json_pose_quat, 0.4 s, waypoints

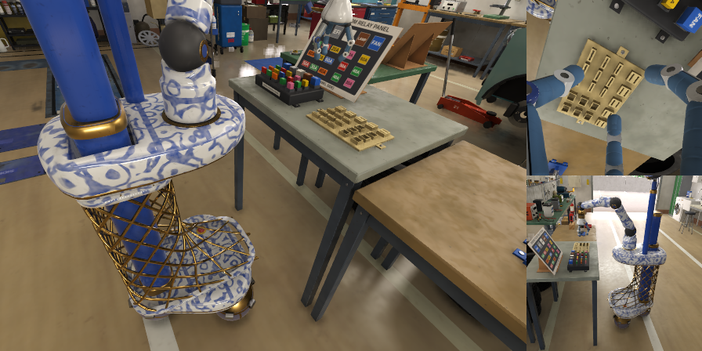R 515 -20 1052, 0 2 -100, 100 1 0, 69, tips 0 -43 147, 37 22 147, -37 21 147. Base. Camera -129 -655 1254, 44 64 -63, 85 -52 7
{"arm": {"position": [0.515, -0.020, 1.052], "rotation": [0.009, -0.703, -0.711, -0.006], "gripper": 0.069, "thumb": [0.000, -0.043, 0.147], "index": [0.037, 0.022, 0.147], "middle": [-0.037, 0.021, 0.147]}, "base": [0.000, 0.000, 0.000]}

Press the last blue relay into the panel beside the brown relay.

{"arm": {"position": [0.477, -0.066, 1.051], "rotation": [0.011, -0.700, -0.714, -0.001], "gripper": 0.070}}
